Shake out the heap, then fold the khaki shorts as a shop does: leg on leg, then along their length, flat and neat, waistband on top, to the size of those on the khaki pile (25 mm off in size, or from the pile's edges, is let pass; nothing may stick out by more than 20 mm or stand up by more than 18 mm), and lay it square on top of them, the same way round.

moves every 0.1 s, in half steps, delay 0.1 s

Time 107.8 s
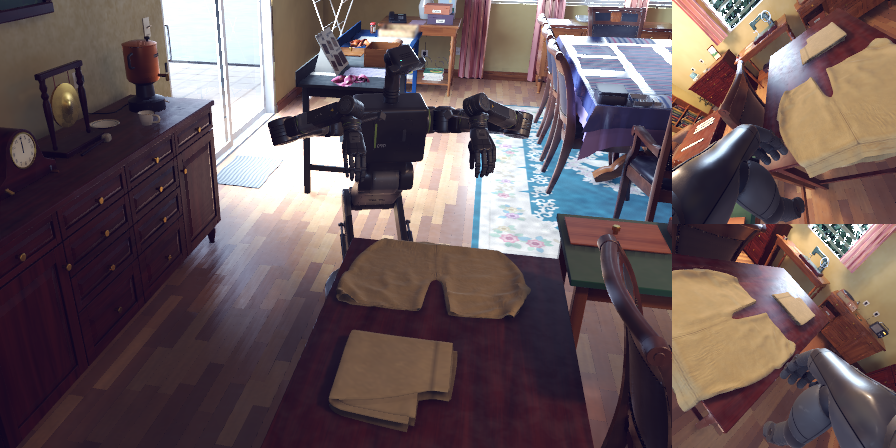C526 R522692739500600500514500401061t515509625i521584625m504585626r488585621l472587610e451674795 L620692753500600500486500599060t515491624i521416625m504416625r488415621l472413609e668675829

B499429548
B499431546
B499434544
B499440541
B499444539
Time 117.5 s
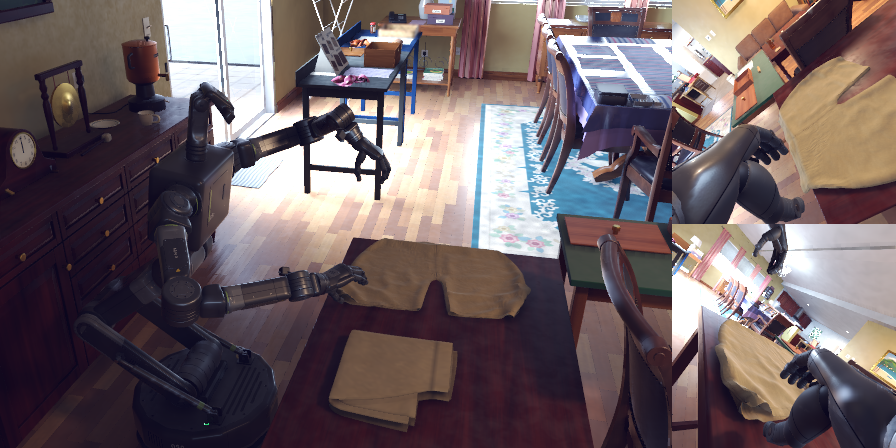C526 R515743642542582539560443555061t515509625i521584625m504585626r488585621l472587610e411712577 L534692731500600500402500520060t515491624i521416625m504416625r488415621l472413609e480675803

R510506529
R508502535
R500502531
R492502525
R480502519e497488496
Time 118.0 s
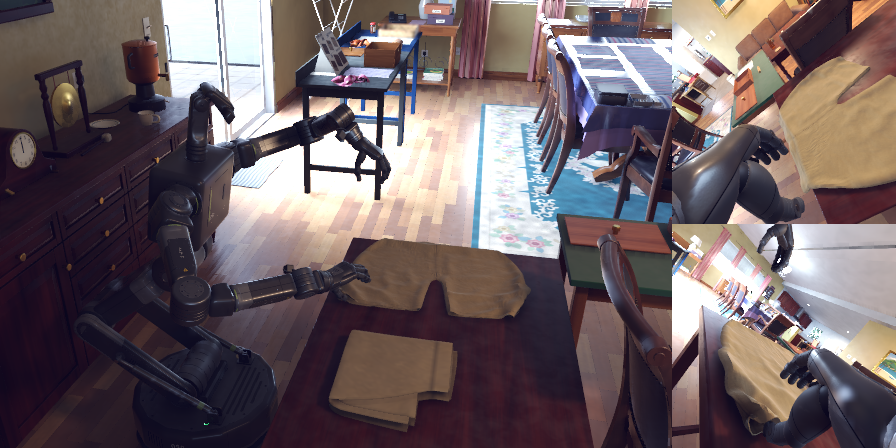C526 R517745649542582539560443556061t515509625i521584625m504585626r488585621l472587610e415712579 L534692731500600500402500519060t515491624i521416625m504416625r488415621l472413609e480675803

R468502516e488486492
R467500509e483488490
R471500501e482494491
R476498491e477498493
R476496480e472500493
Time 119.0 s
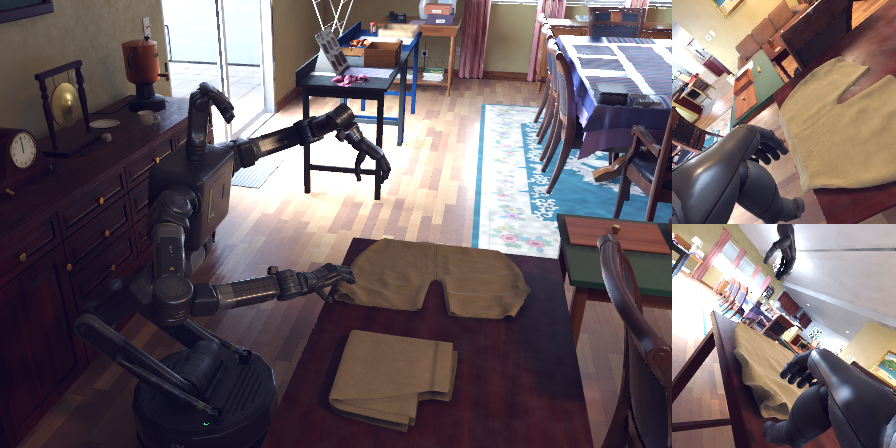C526 R506743644542582539560443555061t515509625i521584625m504585626r488585621l472587610e404708574 L534692731500600500402500519060t515491624i521416625m504416625r488415621l472413609e480675803

R490472484
R491466487
R492468489
R495472493
R495478496
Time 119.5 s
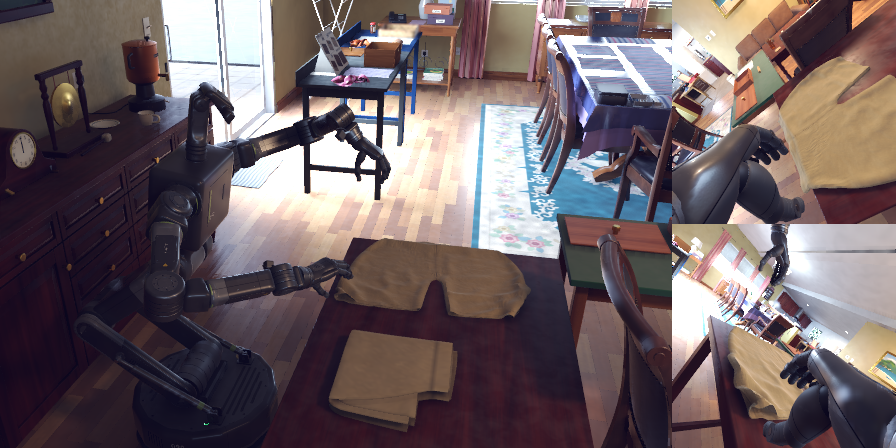C526 R504736641542582539560443555061t515509625i521584625m504585626r488585621l472587610e401704573 L534692731500600500402500519060t515491624i521416625m504416625r488415621l472413609e480675803

R496486498
hold
hold
hold
R502494501499504502500t500501500 L500498496
R505488498497510505500t499500500m500499500r500499500l500499500 L501498489500502500500t500499500i500501500l500501500
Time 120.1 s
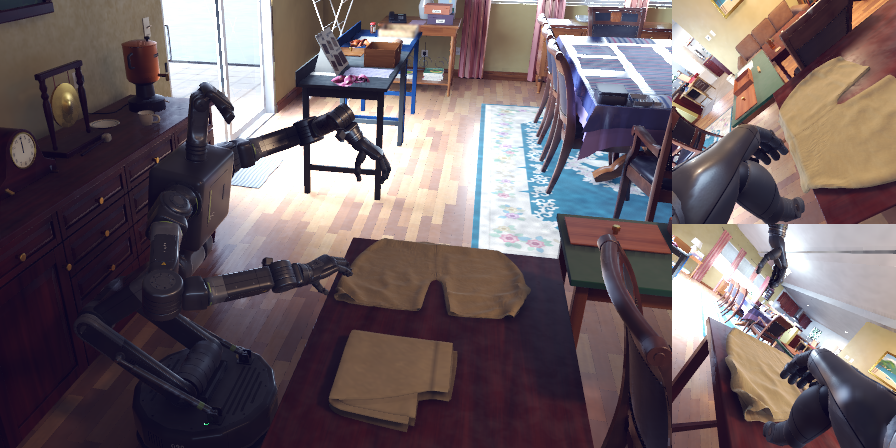C526 R504735640542582539560443555061t515509625i521584625m504585626r488585621l472587610e401703573 L534692731500600500402500519060t515491624i521416625m504416625r488415621l472413609e480675803

R512480493497516507500t500505500i500497500m500498499 L504500482500504500500m500501500
R516478490495520511500t500502500i500498500 L507504477500506500500m500501500r500501500l500502500
R521476488494522513500t500505500i500497500m500498500l500499500 L511506472500506500500t500495500i500503500m500502500l500501500
R523474489496524513500t500500499i500499500m500500501r500498500l500498500 L514508471500506500500t500498500i500501500r500502500l500501500
R528476487496526513500t500499500e527486504 L516512472t500496500i500503500
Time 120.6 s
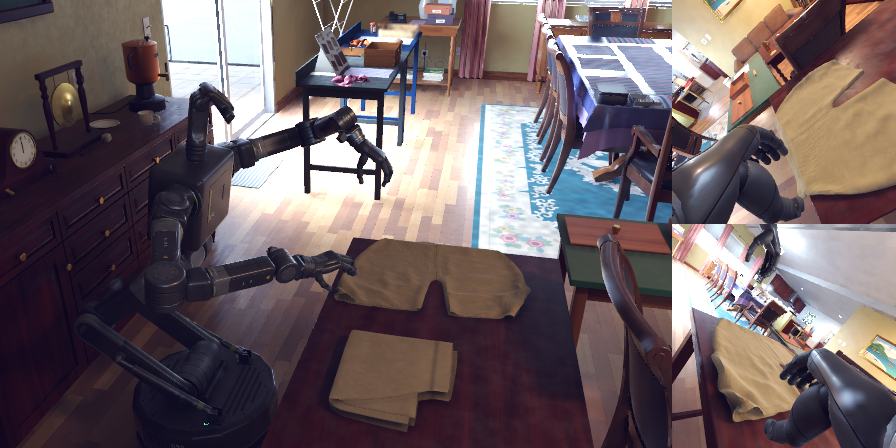C526 R508731638540587529573451547054t515513625i521582625m504582625r488584621l472585610e405697572 L536693725500600500403500523055t515488625i521418625m504417625r488416621l472415609e483675798

R529478485494528513500t500499500m500499500e531490506 L518514471498506499500t500501500i500501500r500502500l500501500
R533480483494528513500e536494508 L520516472499506497500t500501500m500501500
R532482484494528513500r500499500l500499500 L521520475501506498500t500501500m500501500l500501500
R535482483494528513500t500505500i500497500m500499500 L525520476500506500500t500499500m500502500r500501500l500501500
R535484483494528513500t500502500i500498500m500498500r500498500 L527520475500506500500i500501500m500502500r500501500l500502500
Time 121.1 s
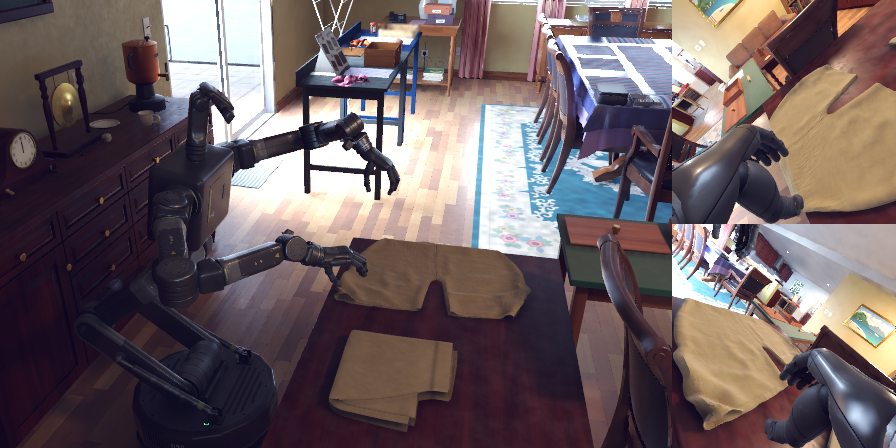C526 R516726633535592516587462530055t515512624i521581625m504581626r488582621l472583610e414695574 L542698718500600500404500528054t515488625i521419625m504418625r488418621l473416609e486677792

R537488482494526513500t500505500i500497500l500499500 L529522476500506500500t500495500i500503500m500501500r500501500l500501500
R539492483494526513500t500499500i500499500m500499500 L530524479t500499500i500501500m500501500r500501500l500501500
R539494483494526513500t500499500i500501500 L532524480498504499500t500496500i500502500m500502500
R541496484496526513500i500501500 L534524481498504499500t500501500i500499500m500501500
R547496489498526514500 L536528482
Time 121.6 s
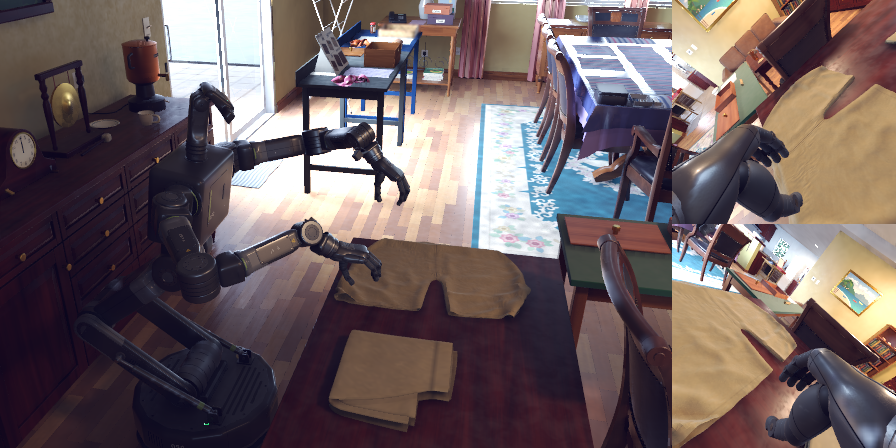C526 R526725628526596504596473510050t515515624i521579625m504580626r488580621l472582610e426694579 L550704712500600500405500532048t515484625i521422625m504421625r488420621l473418609e489680785

R555500496501526516500 L540534482i500499500
R563500504501526516500e577486548 L544540481
R568502511501526516500e579484558 L546544482e509514462
R574502516500526513500e584486569 L548550483e508514460
R579504520500526513500e583490582 L550548484
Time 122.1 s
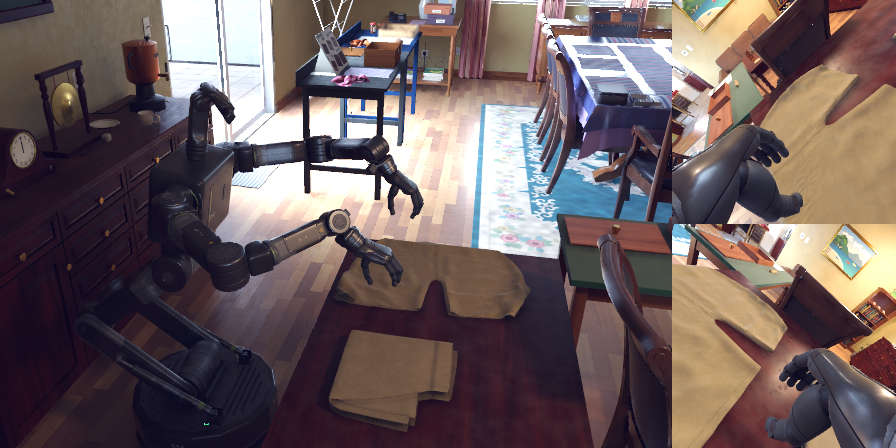C526 R541726628512599500598488488051t515514624i521579625m504580626r488580621l472582610e445691592 L561715707499600500406499533050t515486625i521421625m504421625r488420621l473418609e491684775

R579508520500524513500e581488590 L549552486
R575508520501522512500 L548546488
R558508517500518509500 L538540490
R542504514499512506500 L528526492
R522500506499506502500 L512514497
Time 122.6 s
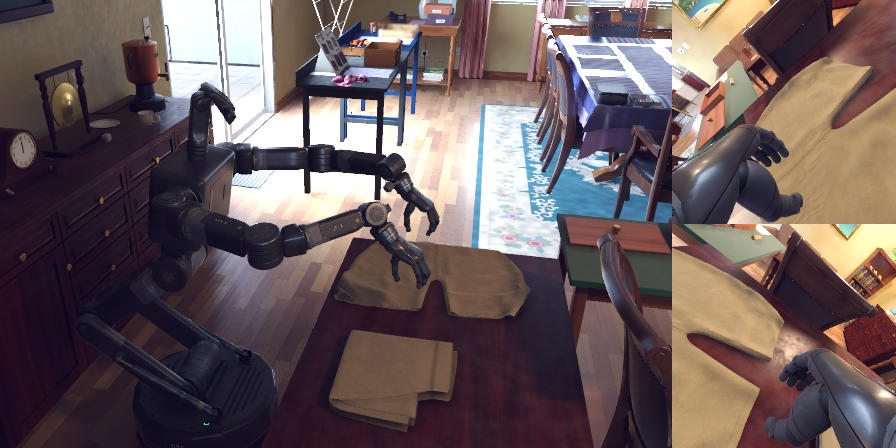C526 R559728632501600500595499469051t515514624i521579625m504580626r488580621l472582610e461688614 L574727703499600500406499533050t515486625i521421625m504421625r488420621l473418609e492688764

R506498501500502500500
hold
hold
hold
R497500501
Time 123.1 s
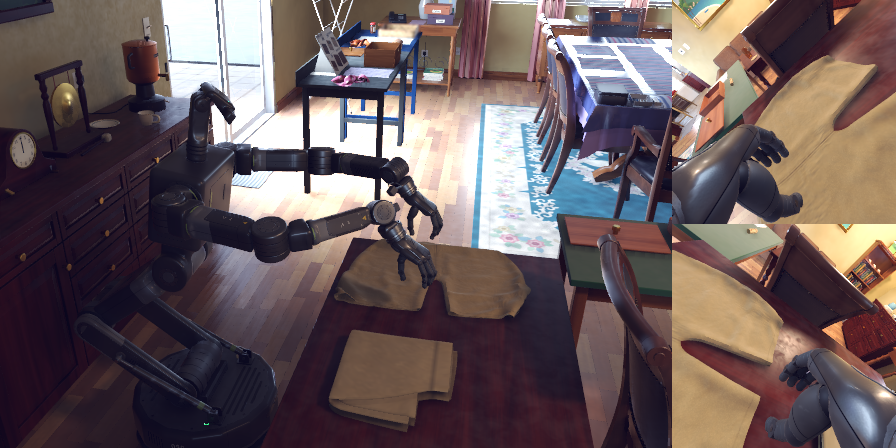C526 R561728633500600500595500468051t515514624i521579625m504580626r488580621l472582610e462688615 L575728703500600500406500533050t515486625i521421625m504421625r488420621l473418609e492688763

hold
L497496501
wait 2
L497496501 B502500500
B508499502
B517498504
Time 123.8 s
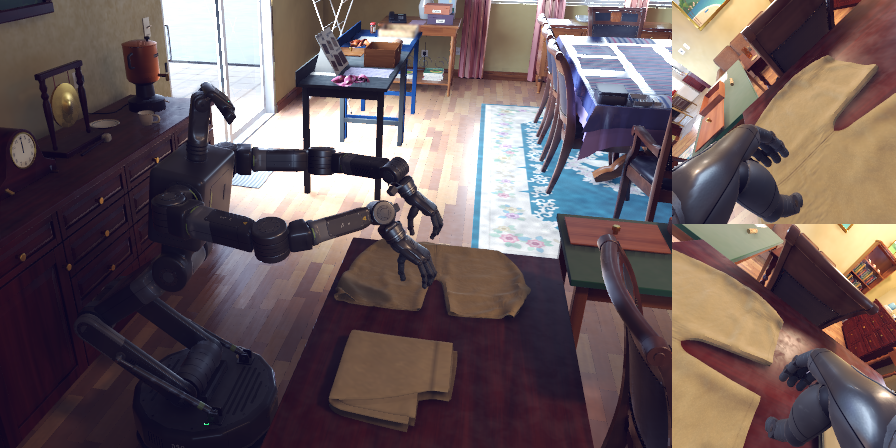C526 R561728633500600500595500468051t515514624i521579625m504580626r488580621l472582610e463688615 L575728703500600500406500533050t515486625i521421625m504421625r488420621l473418609e493688763

B528496507
B536495509
B544495511
B549495512
B554494512
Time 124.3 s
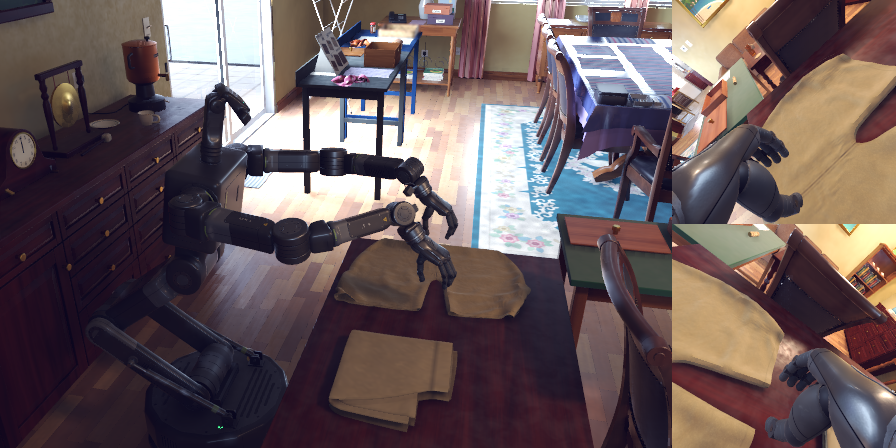C526 R580729633500600500595500470051t515514624i521579625m504580626r488580621l472582610e485688612 L592728703500600500405500530050t515486625i521421625m504421625r488420621l473418609e510688760

B556493513
B558493514
B557493514
B556493514
B551494512
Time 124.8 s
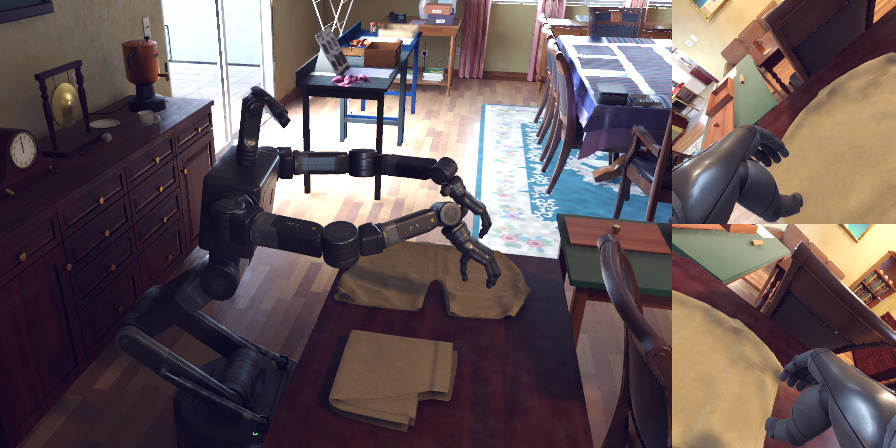C526 R611729633500600500597500475051t515514624i521579625m504580626r488580621l472582610e517688608 L620728705500600500403500526050t515486625i521421625m504421625r488420621l473418609e535688758

B546495511
B539495509
B532496508
B523497506
B514499504
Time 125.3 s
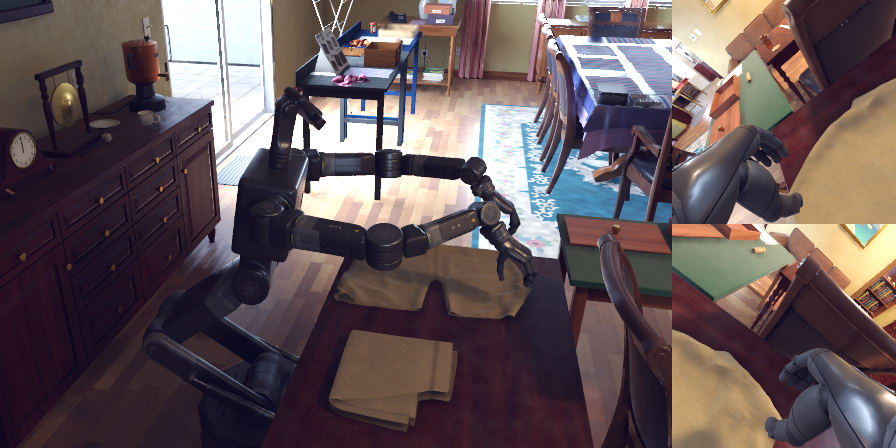C526 R634729635500600500598500478051t515514624i521579625m504580626r488580621l472582610e538688606 L640728707500600500403500522050t515486625i521421625m504421625r488420621l473418609e552688757

hold
hold
hold
hold
hold
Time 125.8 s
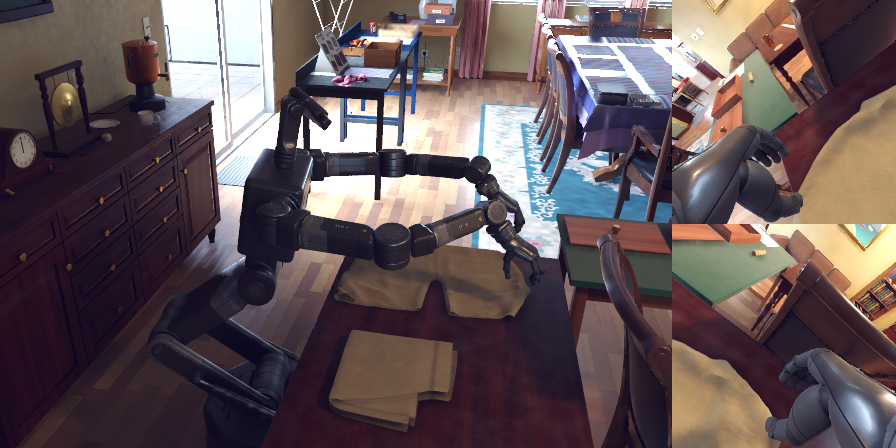C526 R635728636501600500598499479051t515514624i521579625m504580626r488580621l472582610e540688606 L641727708500600500402500522050t515486625i521421625m504421625r488420621l473418609e553688758

hold
hold
hold
hold
hold
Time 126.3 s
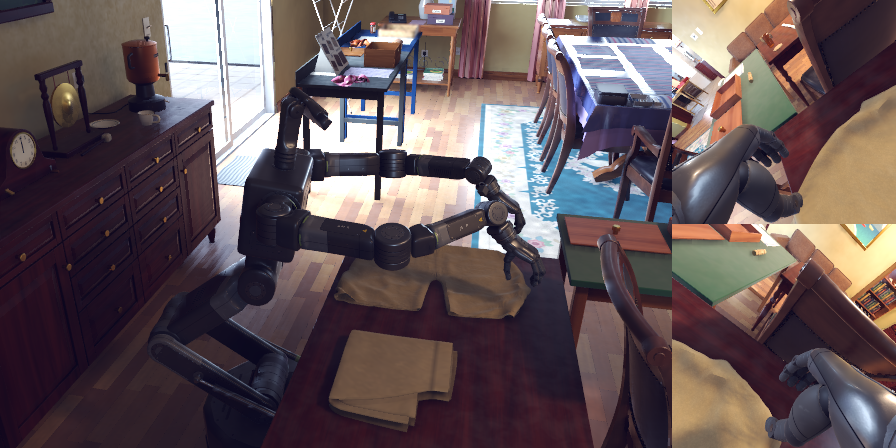C526 R636728636500600500598500479051t515514624i521579625m504580626r488580621l472582610e540688607 L642728707500600500402500522050t515486625i521421625m504421625r488420621l473418609e553688757

R498508499m500499500 L497508501r500501500
R497520501t500501500r500499500l500499500 L498520499t500499500l500501500
R500534500i500499500 L499534502i500501500
R500540500r500498500 L502542501i500500501r500501500l500501500
R500548500t500505500i500497500m500498500 L501552503t500495500i500502500m500502500
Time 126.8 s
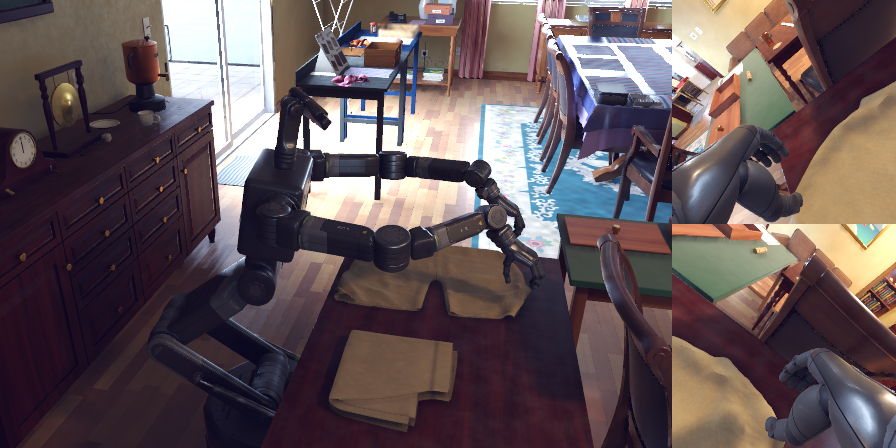C526 R636732636500600500598500479050t515515624i521579625m504579626r488580621l472581610e540690607 L642732707500600500402500522049t515485625i521421625m504421625r488420621l473419609e553690757

R500550500t500501500i500499500m500499500l500499500 L500554500t500499500i500501500m500501500r500501500l500501500
R500550500 L500552500i500501500m500501500r500501500
R498546499t500499500 L502546501i500501500
R497536501 L499538502
R498526499 L499528502
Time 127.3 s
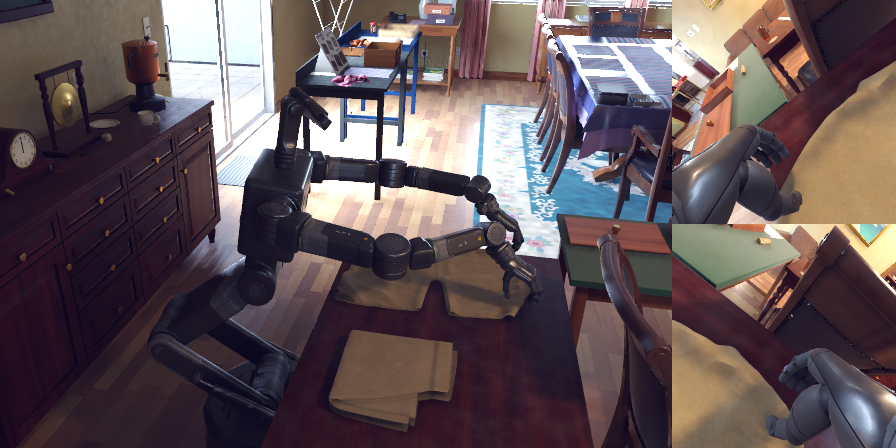C526 R637746635500600500598500479047t515516624i521578625m504578626r488578621l472580610e540698608 L643747708500600500402500522046t515484625i521423626m504422625r488422621l472420609e552698755

R497512501 L497514501
hold
hold
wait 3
R497500501 L497500501
R497502501 L496502500
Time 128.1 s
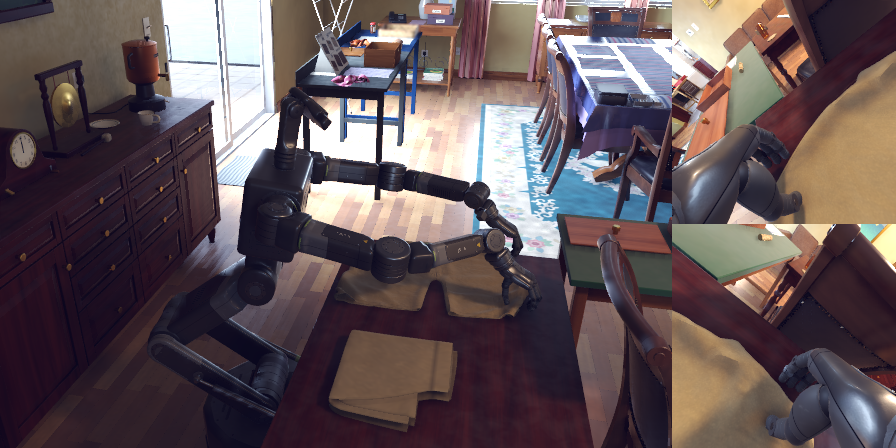C526 R637749635500600500598500479047t515516624i521578625m504578626r488578621l472580610e540699608 L643750708500600500402500522046t515484625i521423625m504422625r488422621l472420609e552699755

R497504501 L496504498
R498502499 L498502499
R498504499 L497504501
R497504501 L497504501
R497504501 L497504501
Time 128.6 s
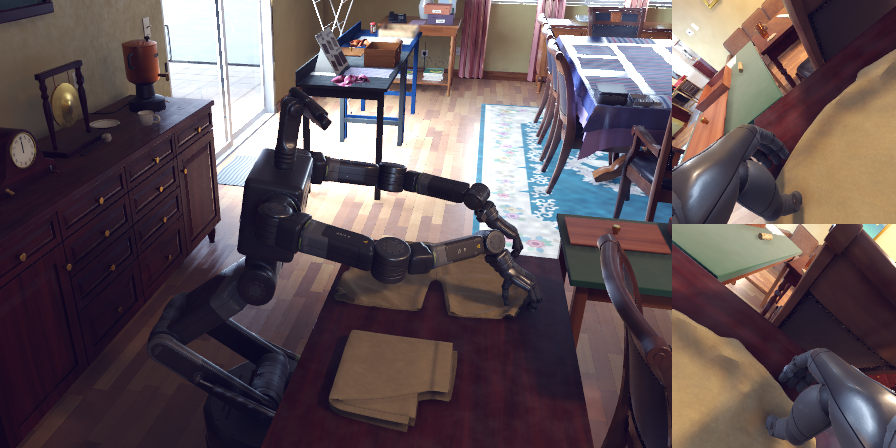C526 R637751635500600500598500479047t515516624i521578625m504578626r488578621l472580610e540700608 L643751708500600500402500522046t515484625i521423625m504422625r488422621l472420609e552700755

R497504501 L497504501
hold
hold
Rt500502500i500497500m500497500r500497500l500499500 Lt500498500i500502500m500503500r500503500l500503500
R496502500t501506500m500498500r500494500l500494500 L495504502t500494500i500503500m500502500r500507500l500506500
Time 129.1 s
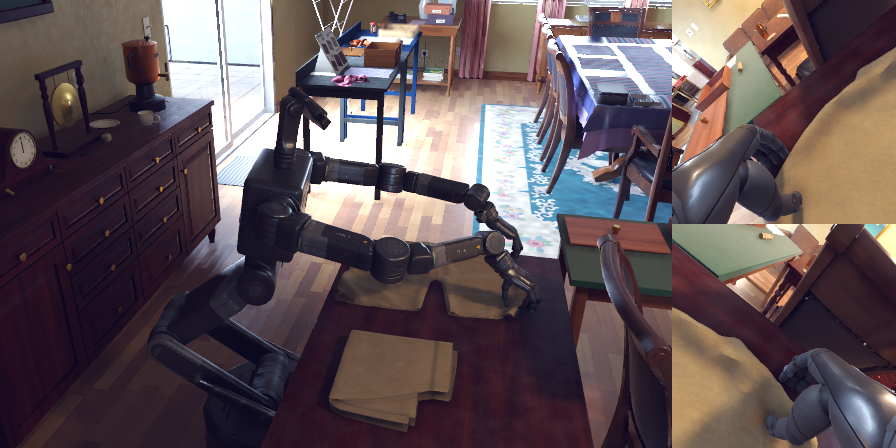C526 R637751635500600500598500479046t515517624i521578625m504578626r488578621l472580610e540700609 L643751708500600500402500522046t515484624i521423625m504422625r488422621l472420609e552700754

R494504499t501502500i500498500m500498500r500498500l500499500 L493502501t500498500i500502500m500502500r500502500l500502500
R494504499t501504500i500498500m500498500r500496500l500496500 L492502503t501494499i500503499m500502499r500505500l500505500
R493502501t501513498i500493499m500495499r500495500l500495500 Lt502482496i500510498m500506499r500504500l500505500
R493502501t500504500i500496500m500495500r500497500l500497500 L495502502t503470492i499516497m500509498r500505500
R494502499t501507499i500496499m500497499r500496500l500495500 L493502501t503470490i499516496m500509498r500503500l500503500
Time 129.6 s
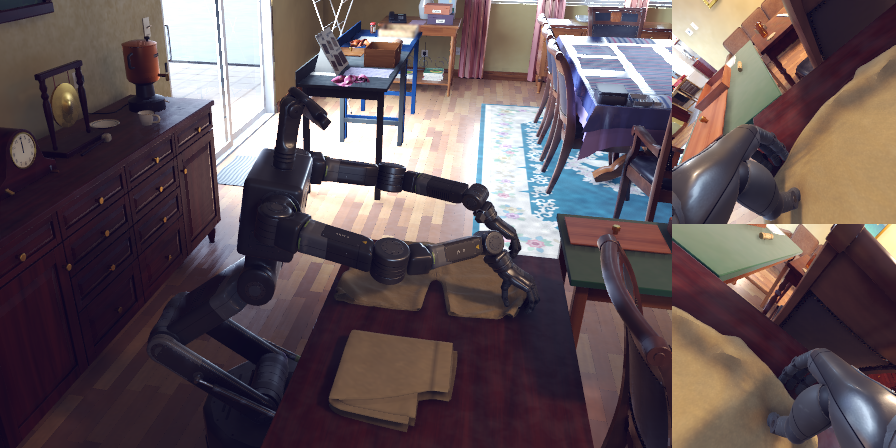C526 R636751636500600500598500479033t515524624i521571625m504572625r488571622l472573610e539700608 L642752708500600500402500522027t516472623i521432624m504428624r488430621l472428609e552701756

R494502499t502517496i500490498m500495499r499496500l500495500 L493500501t502478492i500513497m500509498r500505500l500505500
R491502500t503529490i499484496m500492498 L492500503i500511497m500508499r500506500l500506500
R491502500t503527490i499485496m500491498r500497500l501497499 L492500503t501490496r500506500l500506500
R494500499t502518492i500488497m500492498r500495500l501495500 L492502503t501489496i499513496m500506499r500505500l500505500
R493500501m500493498r500495500l500495500 L493502501t501491497i500512497r500504500l500504500
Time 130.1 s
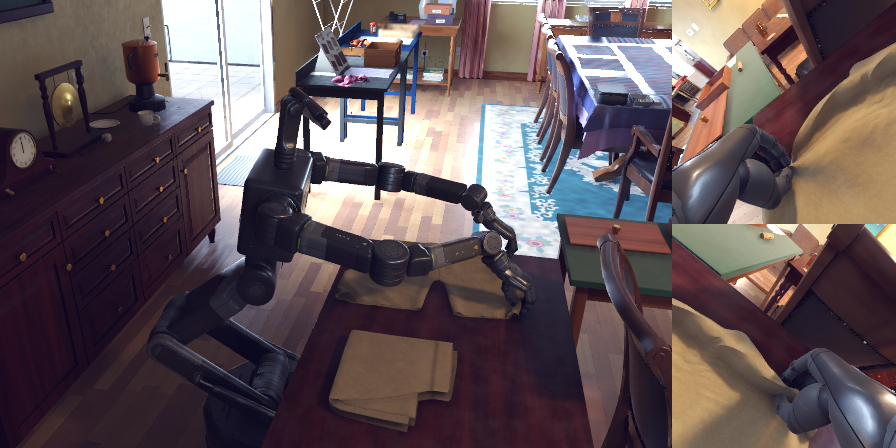C526 R635751636500600500598500479003t516545619i520560623m504564623r487566622l473567609e539701606 L641752708500600500402500522002t517455619i521438624m504437624r488437621l472436609e551701758

R493502501t502514494i500487496m500493498r500495500l500495500 L493504501t501488495i500513496m500506498r500503500l500503500
R493502501t502515493m500493498r500496500l500496500 L490504502t502487494i500514495m500507498r500503500l500503500
R493502501t502516493i499486495m500492498r500496500l500497500 L490504502t502485493i499515495m500507498r500503500
R493504501i499485495l500498500 L492504503t502483493i499516495m501508498
R491504500t502517493i499484495m501492498r500498500l500498500 L492504503t502483492l500501500
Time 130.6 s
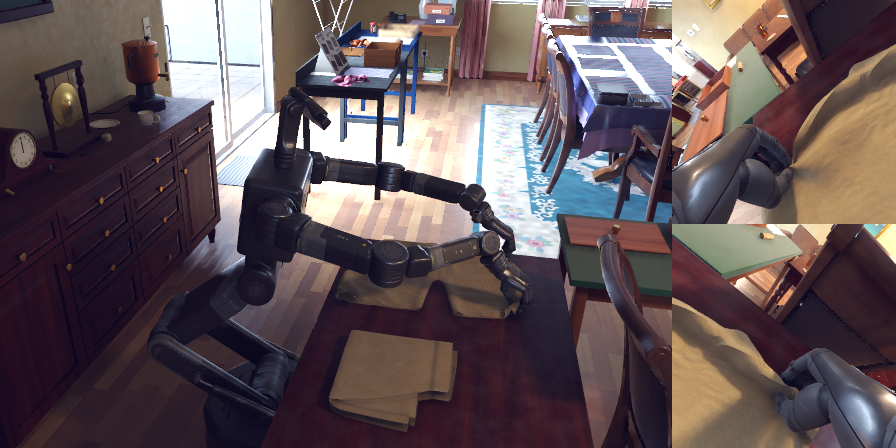C526 R634751636501600500598499479001t517545619i521561624m504562624r487559622l472561609e538701605 L640752708500600499402500522001t516455619i522440624m504439624r488442622l472440609e551701759

R491504500t502518492m501491497r500498500l500498500 L492504503t503481491i499517494m501509497r500502500l500502500
R490504502t502518491i499483494r500498500l500498500 L490506502i498518493r500503500l500503500
Rt502519490i498482493m500490496r500497500l500498500 L490506502m500509497
R493504501l500498500 L492504503t502480490i498519493
R493504501 L494504504t503480490r500501500l501501500
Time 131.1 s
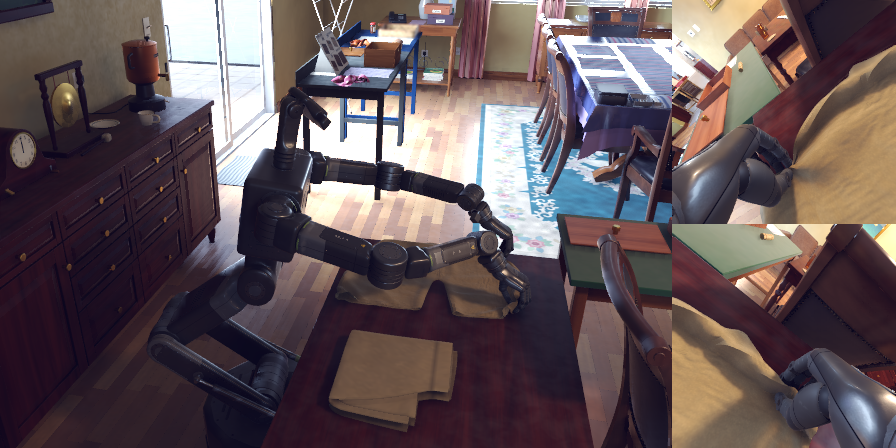C526 R633751636501600500598499479000t517545620i521561625m504561625r487556622l472558609e538701604 L639751708501600499402501522000t516455620i521439625m505441625r488445622l472443609e551702761

Ri500481493 Li499520493m500509496r500501500
L495506502502498501500t503479490i499520492l500501500
Rm501490496 Lr500502500l500501500
Rt502520490r500499500l500499500 L496504503i500521492m500510496l500502500
Lt504478489
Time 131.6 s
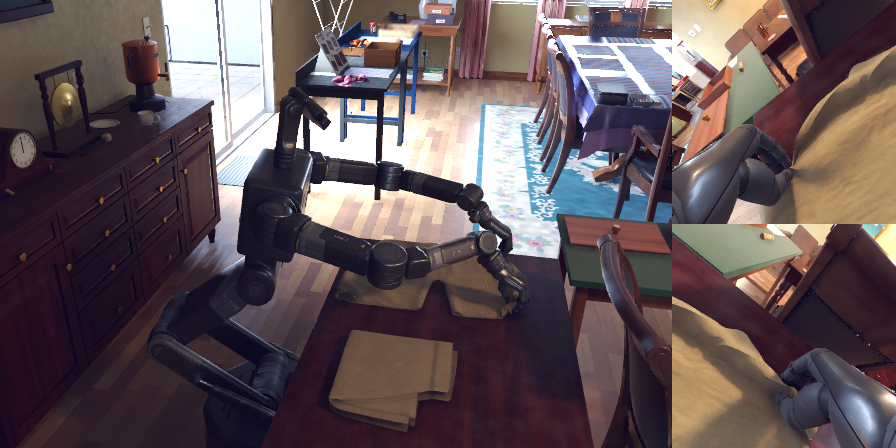C526 R632751636501600500598499479000t517545620i522560625m504560625r487555622l472557609e537701604 L638751708501600500402501521000t515455621i520439626m504441625r488447622l472445609e551702761

hold
R497504501 Lr500501500l500501500
Lt502477488i497521491m501510496
Lr500501500
hold
Lr500501500
Lt502476488l500501500
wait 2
Li496522491
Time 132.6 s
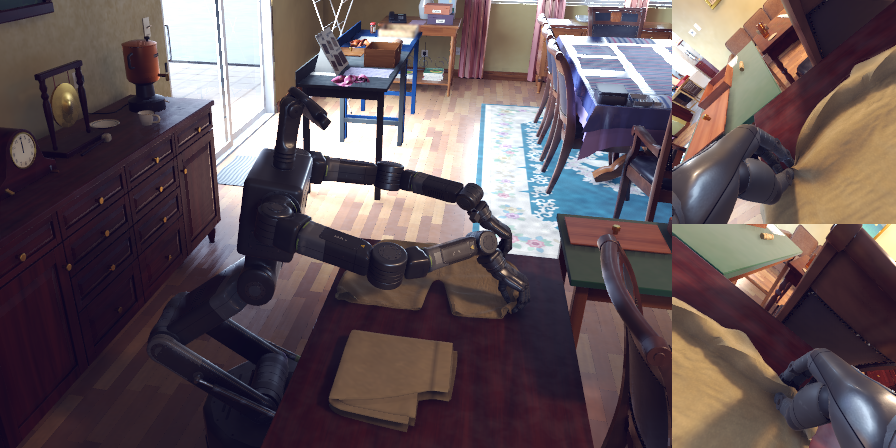C526 R632751636501600500598499479000t517545620i522561625m504560625r487555622l472556609e537701604 L638751709501600500402501521000t518455621i524440626m503443625r488449622l472448609e551701761

R497502501
R495496502498500499500 L493500501499500497500
R492486503498500495500 L490492502498502495500t500476487m501510496r500501500
R488474503498500490500i498481493 L486480502498502490500i492520492
R483460503498500486500m500490496r500499499 L483466503497500488500l500501500
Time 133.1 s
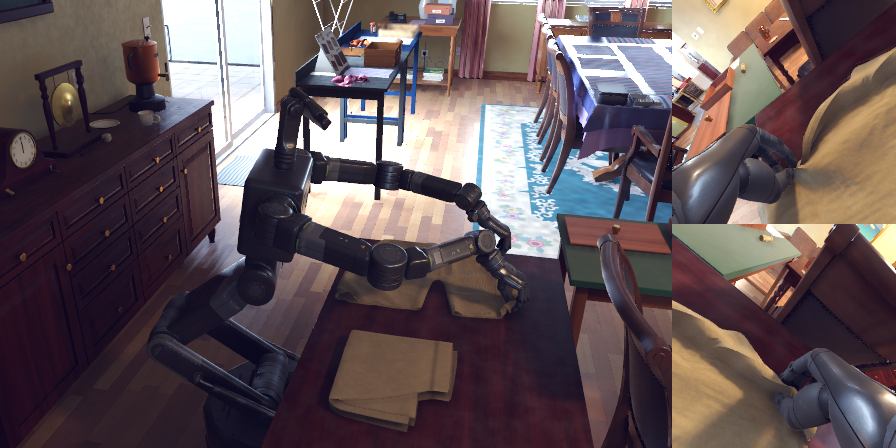C526 R631749637504600499598496479000t517545620i523560626m504560625r487554622l472556609e536701601 L637750709504600499402504522000t517454621i528444625m503445625r488449622l472448609e550702765

R479454503495500482500t502521489 L480458506497500483500t502476488r500501499
R478454505494500480500i497481492m501490496r500499500l500499500 L479458507494500480500r500502499
R477458507493500477500t502522489i497480492m501490496 L477460507493500477500t502476487i492518492m502509495l500501500
R476458504494500475500 L477464507493500477500m502510495
R474460503496500476500m500490496r500499500 L476464504496500476500r500501500
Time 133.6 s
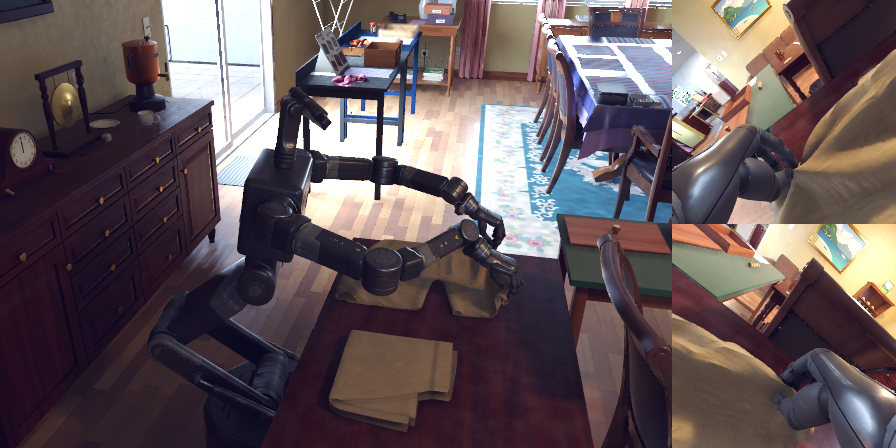C526 R627738638523597495595477479000t517545621i523560626m504559626r487554622l472555609e532700592 L633740710522597495405523521000t517453622i530446625m504445625r488451621l472449609e546702777

R471462504495500478500m500489496e484496474 L474466503496500476500t502476487i490516493
R471466506493500477500t502523489m501489495r500498500l500499500e484496477 L473468505494500475500
R471468506494500475500i497479492m501489495 L472474507493500477500i491517492
R469472505494500475500t502523488 L472476507493500477500i494520491e480512533
R466472506494500475500t502523488i497478491m501488495l501499500 L471476506494500475500
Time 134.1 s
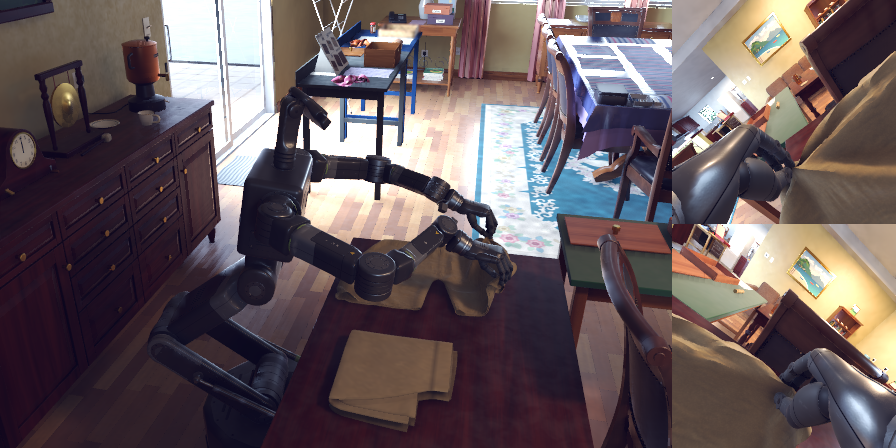C526 R620730639543590491588456481000t517545621i521561627m504559626r487552622l472554609e528700586 L627732711542590491412543519000t516452621i522442627m504445625r487452621l472449609e541705786

R462474504494500475500i498477491r501499499 L470478508494500475500i498523490
R461476508496500476500 L468480507496500476500
R462480506495500478500 L470482508495500478500
R464480505494500480500l500499500e490504489 L472484507495500478500i500524490
R470486503495502482500t503524488 L477488507495500482500
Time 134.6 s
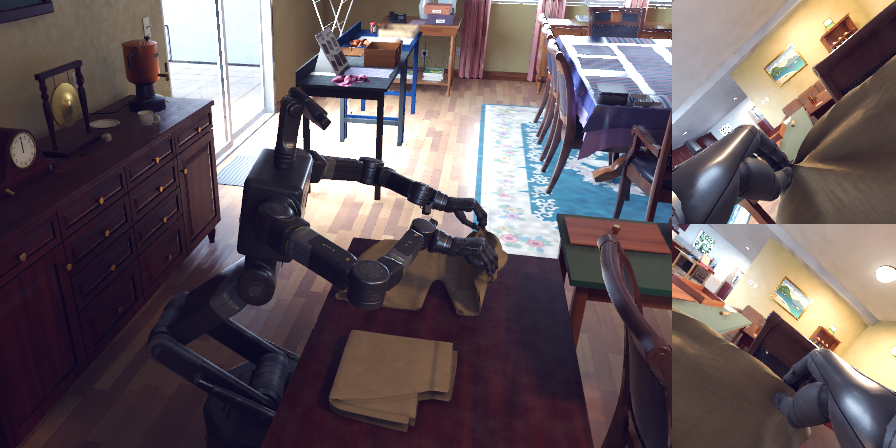C526 R612724640560579487577438484000t517545621i518561627m505557626r488551621l473553609e524702582 L621727712560579487423562517000t517452621i519441627m504445625r487452621l472449609e535710792

R477490502497502488500 L482492505497500488500
R486494502499500493500 L488496501499500493500
Ri502476490m500489494r500499500 L494498499l500501500
hold
R497498501
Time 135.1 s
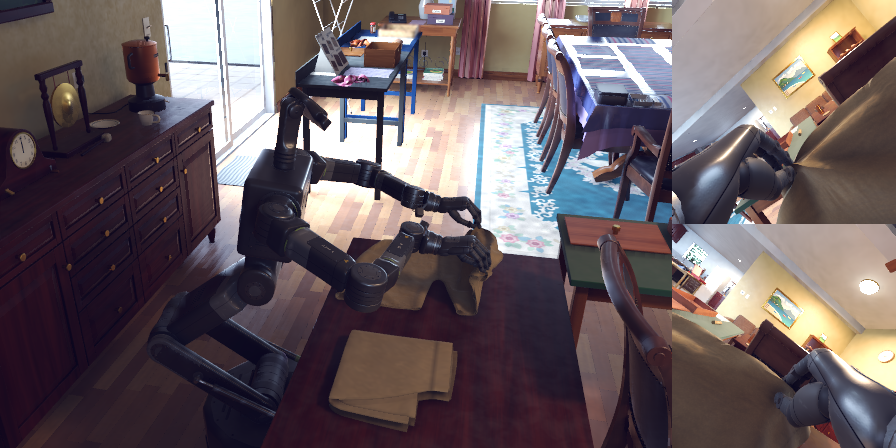C526 R609722641565575486573433484000t517546622i515561626m504556625r488550621l473552609e523703581 L619726712565575486427566516000t519452621i522441627m505447625r487452621l472450609e533712794

Rt502524487
hold
Ri504476491
R498498499
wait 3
B499500500
B492501500
B479503500
B464505500
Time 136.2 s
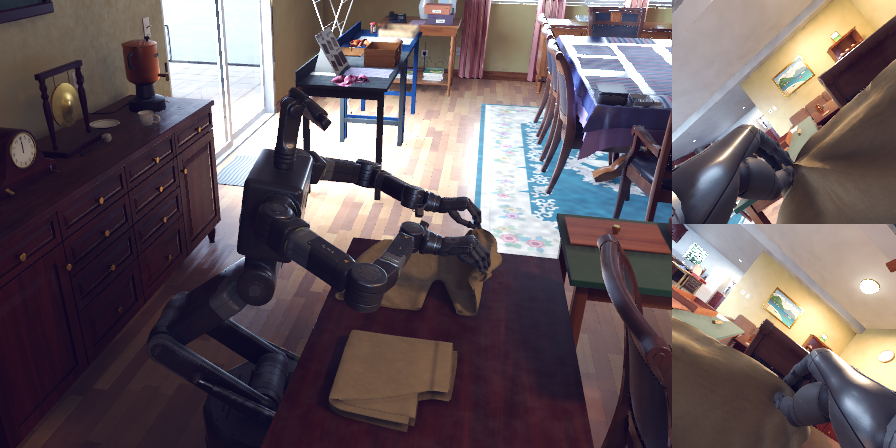C526 R609723641565575486573434484000t518546622i516561627m504556625r488550621l473552609e522703581 L618727712565575486427566517000t519452621i522441627m505447625r487452621l472450609e532712794

L489490504 B451507500
B442508500
B438508500
B439508500
B445507500
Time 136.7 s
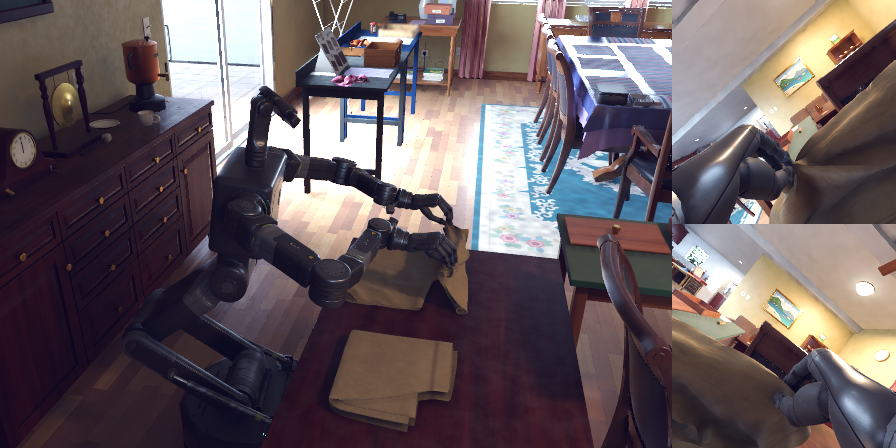C526 R580722647565575486573433484000t518546622i516561627m504556625r488550621l473552609e491703587 L590726719565575486427567516000t519452621i522441627m505447625r487452621l472450609e501712801

B454506500
B466505501
B481503501
hold
hold
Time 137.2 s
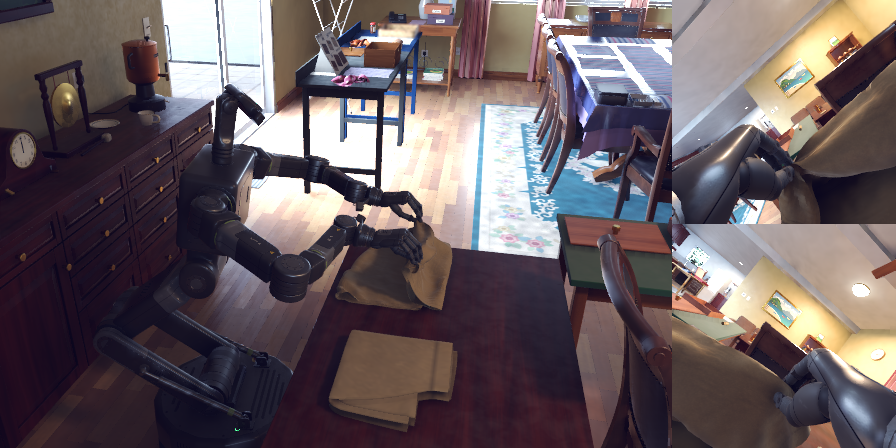C526 R562722651565574486573433484000t518546622i516561627m504556625r488550621l473552609e477703591 L571726723565574486427567516000t519452621i522441627m505447625r487452621l472450609e486712804

hold
hold
hold
hold
hold
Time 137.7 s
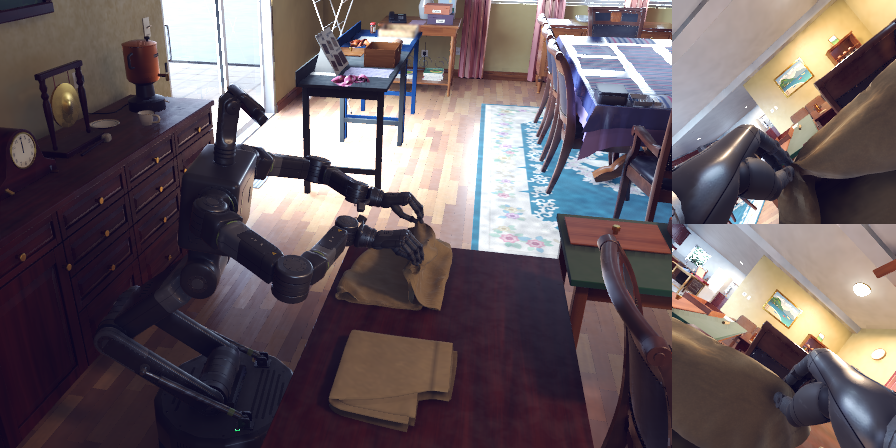C526 R563722651565575486573434484000t518546622i516561627m504556625r488550621l473552609e477703591 L573726723565575486427566516000t519452621i522441627m505447625r487452621l472450609e486712804

hold
hold
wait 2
L497496501
hold
hold
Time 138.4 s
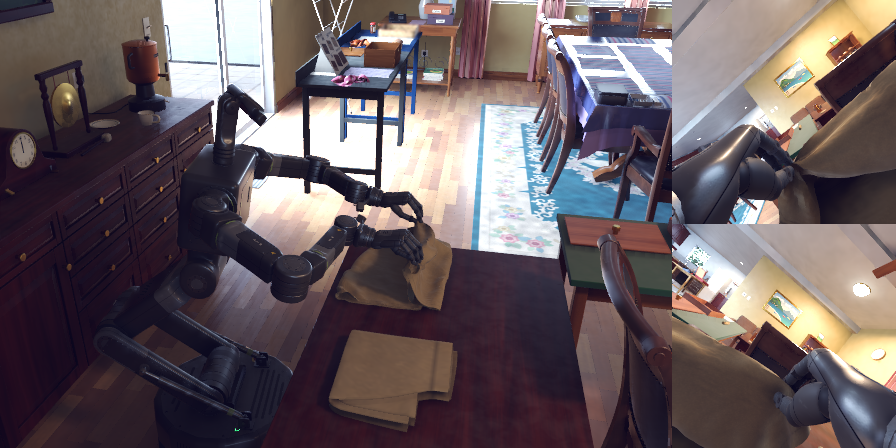C526 R563722651565575486573434484000t518546622i516561627m504556625r488550621l473552609e477703591 L572726723565575486427566516000t519452621i522441627m505447625r487452621l472450609e486712804

R486498502499500497500 L490500502499500497500
R473500505498500495500 L483502503498500495500
R462504506498500490500 L473506505497500492500
R454506509499500488500 L468510507499500488500
R446512510497500488500 L465514508497500488500
R446516512497500488500e490518497 L465516508495500487500
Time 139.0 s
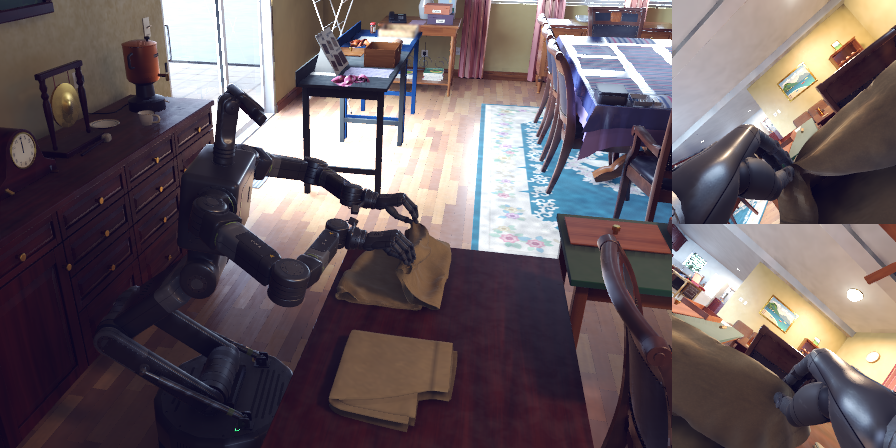C526 R555724652570570485568429485000t518546622i516561627m504556625r488550621l473552609e474707589 L567728724569570485431571516000t519452621i522441627m505447625r487452621l472450609e482717807

R446520510497500488500e490520497 L465520508495500487500
R449520509497502488500e490524497 L465522508498500486500
R448526506497502488500e488528501 L468524507497498488500
R452526508497500488500 L471522506497498488500
R453532506496500489500 L472526507499500488500
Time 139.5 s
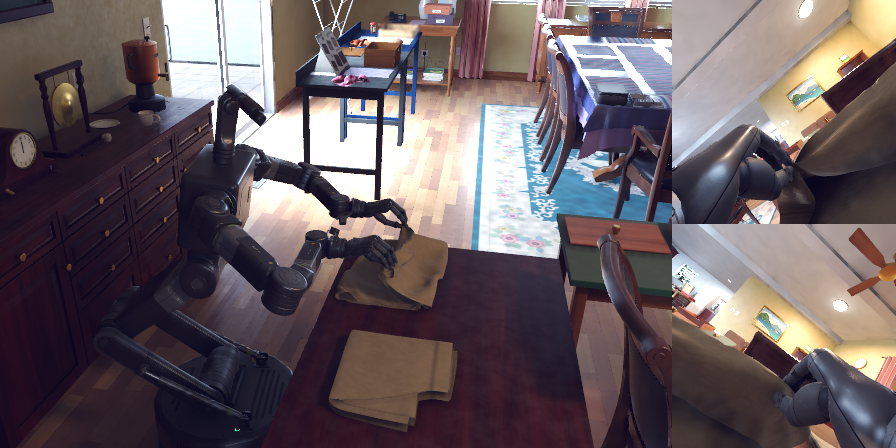C526 R542729655577561483560421487000t518546622i516561627m504556625r488550621l473552609e471713589 L559733725577561483440579513000t519452621i522441627m505448625r487452621l472450609e475724810

R453538506498500490500 L472528507498500490500
R457540506498500490500 L475530506498500490500e480518506
R462544506498500490500 L477532507498500490500e480518504
R470544503497500492500 L481534507499500493500e483518503
R477542502 L487534505e485518499
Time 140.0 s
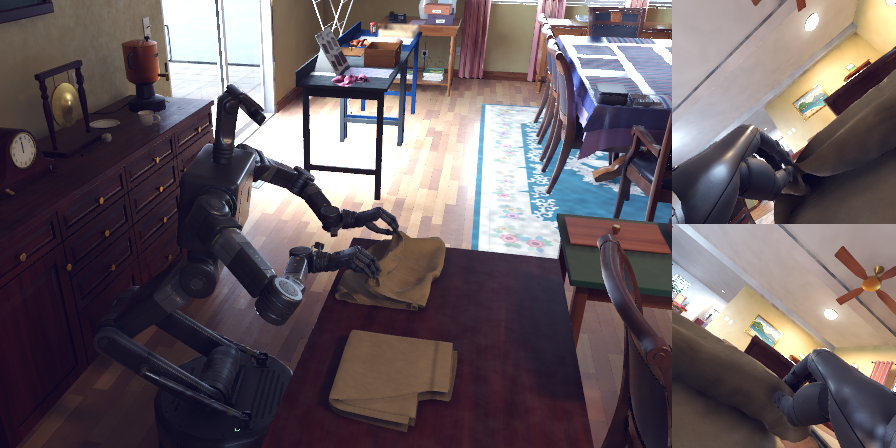C526 R532739656582554483553416489000t519546622i516561627m504556625r488550621l473552609e468722590 L553741727582554482447584512000t519452621i522441627m505448625r487452621l472450609e469729811

R486534502 L491528505499498497500e490512497
R490526502 L494522504
R494514499 L495514502
hold
hold
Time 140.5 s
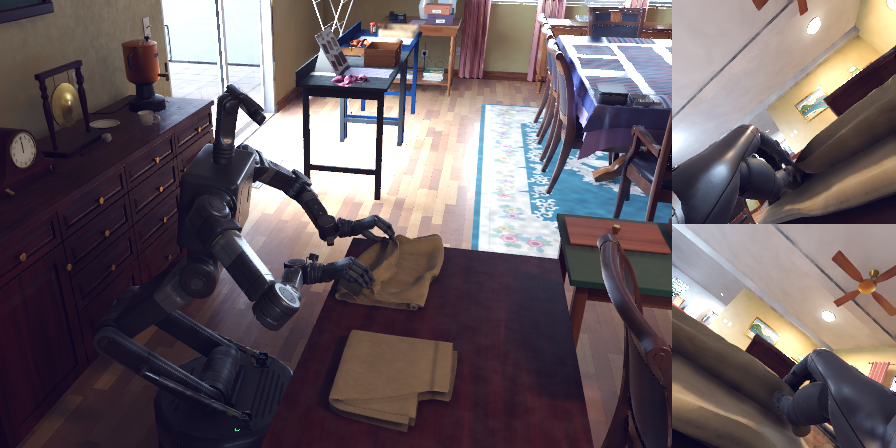C526 R529746657583553482552415489000t519546621i516561627m504556625r488550621l473552609e467725591 L551747727583553482449585511000t519452621i522441627m505448625r487452621l472450609e467731810

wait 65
R501496498t500523488i504477491m500491496 L502494501
R501494498t499515493i504480493m500494497r499502500l499502500 L504492502t499486493i498518493m500504498r500498500l500497500
R504492497t496498500i502492497m500500499r499507501l499507500 L504490500t497503500i498506497m499497500r500492500l500493500
R503490499t493490502i499496498m501502500r500508500l500505500 L503492499t496510502i498503498m499496500l500492500
Rt493484503i500502498m500508500r501508500l500507500 L503492499t495517503i498497498m500489500r500493499l500490500
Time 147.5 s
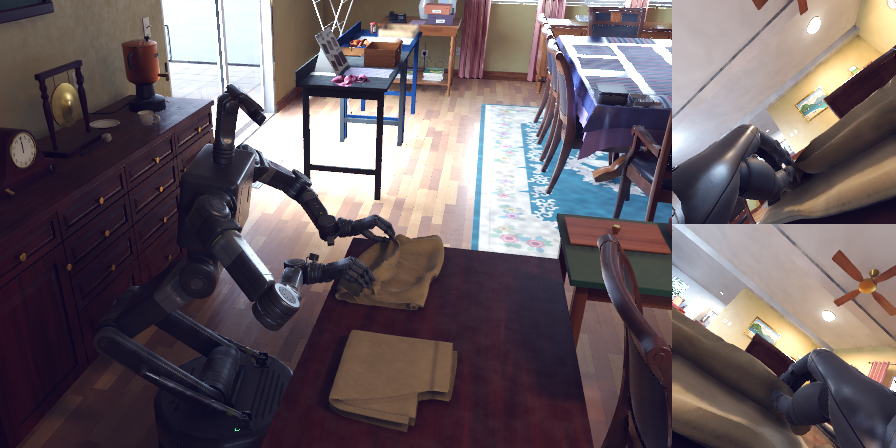C526 R530745657583553482552415489000t521544622i521560626m504556625r487554622l472556609e467724591 L552746727583553482448585511000t518454622i522441627m504446625r487447621l472446609e468731810

R500492500t494489502i501501499m500504500r500504500 L502492501t496512503i499499499m500494501r500496500l500495500
R501492498t497489501i501507500m500507500r500508500l500507500e508492502 L501492498t498511501i500493500m500493501r500492501l500493500
R503490499t500497500i500503500m500502500r500504500e508492502 L501492498t500503500i500497500m500498500r500494501
R502492501t501495500i500507500m500507500r500508500l501508500 L501492498499500502500t501506500i500492501m500493500r500491500l500491500
R500492500500502500500t501500500i500502500m500502500r500503500l500504500 L501490498t501501500i500498500m500498500r500497500l500497500
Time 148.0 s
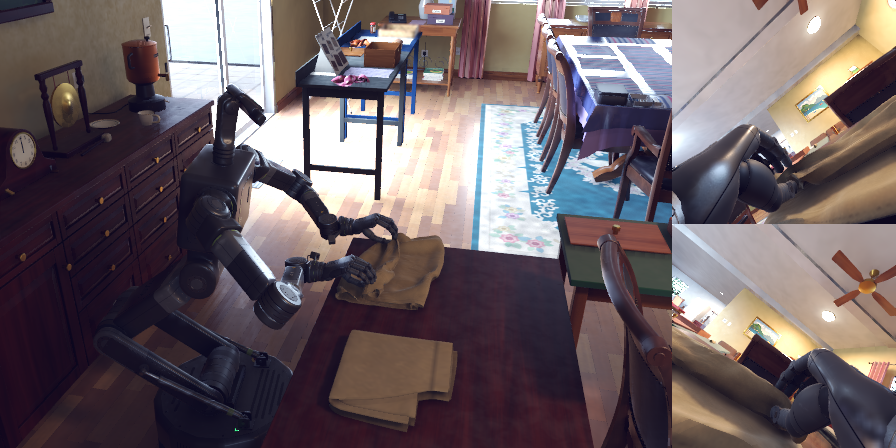C526 R530744657583553482552415489021t514528625i521564625m504564625r488564621l472564609e468723591 L553745727583553482448585511018t514470625i521437625m504437625r487438622l472436609e468731810

R500492500t501494500i500507500m500507500r500507500l500508500 L501492498t500506500i500494500m500494500r500493500l500493500
R501492498t500498500i500502500m500502500r500502500l500503500 L501492498t500501500i500499500m500499500r500498500l500498500
R503492499t500493500i500507500m500507500r500507500l500507500 L500492500t500507500i500493500m500494500r500494500l500493500
R501492498 L500492500t500506500i500494500m500494500r500494500l500494500
Rr500504500 L500494500r500495500
